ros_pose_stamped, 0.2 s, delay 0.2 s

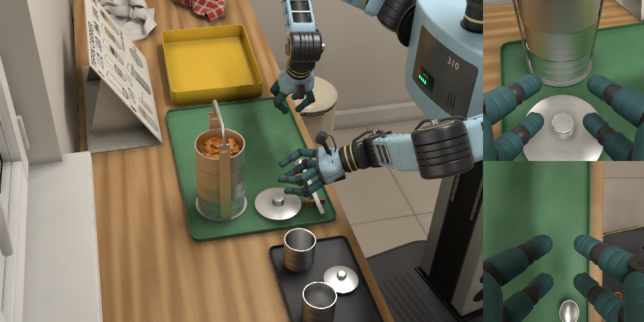R 356 -247 140, -7 -35 -93, -98 20 0, 16, tips 19 -16 131, 19 16 131, -19 16 131, -19 -17 132. L 464 -46 96, 80 -43 -42, -47 -88 0, 35, tips 19 26 130, 19 -25 130, -19 -25 130, -19 25 131. Base. Camera 1036 994 1151, -31 -70 -65, -91 40 0
right_pose: {position: {x: 0.3560, y: -0.2465, z: 0.1396}, orientation: {x: 0.621, y: -0.762, z: 0.116, w: 0.140}}
right_gripper: {position: 0.0162}
right_thumb: {thumb_x: 0.0190, thumb_y: -0.0163, thumb_z: 0.1313}
right_index: {index_x: 0.0186, index_y: 0.0161, index_z: 0.1314}
right_middle: {middle_x: -0.0186, middle_y: 0.0164, middle_z: 0.1313}
right_ring: {ring_x: -0.0186, ring_y: -0.0169, ring_z: 0.1316}
left_pose: {position: {x: 0.4641, y: -0.0456, z: 0.0958}, orientation: {x: 0.818, y: -0.205, z: 0.521, w: 0.131}}
left_gripper: {position: 0.0348}
left_thumb: {thumb_x: 0.0186, thumb_y: 0.0260, thumb_z: 0.1303}
left_index: {index_x: 0.0186, index_y: -0.0250, index_z: 0.1302}
left_middle: {middle_x: -0.0186, middle_y: -0.0250, middle_z: 0.1305}
left_ring: {ring_x: -0.0186, ring_y: 0.0252, ring_z: 0.1306}
base: {forward: 0.0000, left: 0.0000, turn_left: 0.000}

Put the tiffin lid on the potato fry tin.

right_pose: {position: {x: 0.3562, y: -0.2465, z: 0.1395}, orientation: {x: 0.621, y: -0.762, z: 0.116, w: 0.140}}
right_gripper: {position: 0.0161}
right_index: {index_x: 0.0186, index_y: 0.0160, index_z: 0.1314}
right_ring: {ring_x: -0.0186, ring_y: -0.0170, ring_z: 0.1315}
left_pose: {position: {x: 0.4804, y: -0.0541, z: 0.0516}, orientation: {x: 0.819, y: -0.205, z: 0.521, w: 0.131}}
left_gripper: {position: 0.0363}
left_thumb: {thumb_x: 0.0186, thumb_y: 0.0264, thumb_z: 0.1315}
left_index: {index_x: 0.0186, index_y: -0.0271, index_z: 0.1311}
left_middle: {middle_x: -0.0186, middle_y: -0.0268, middle_z: 0.1314}
left_ring: {ring_x: -0.0186, ring_y: 0.0268, ring_z: 0.1316}
base: {forward: -0.0001, left: -0.0001, turn_left: 0.000}
